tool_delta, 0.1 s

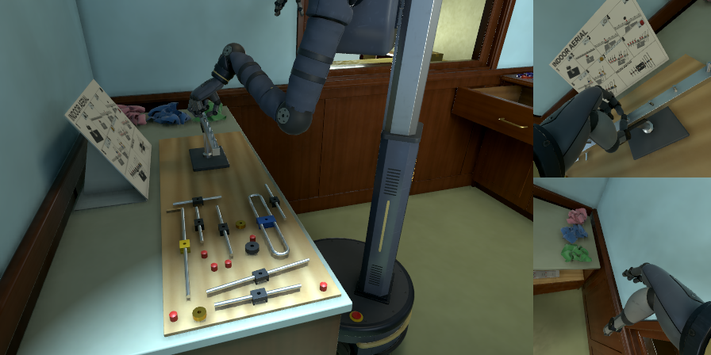R 98 77 1694, 0 100 0, -91 0 42, 96, tips 15 -12 123, 21 106 124, 4 106 125, -13 107 122, -28 104 102. L -205 361 1110, 0 100 0, 96 0 28, 3, tips 18 -33 107, 19 -58 108, 6 -45 64, -10 -42 57, -22 -41 52. Base. Camera 1298, 0 46 89, 100 1 0

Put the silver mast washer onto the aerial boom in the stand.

R500500500 L500500502500500500497t500497498i501503498m500500500r500501500l501500501 B500500500
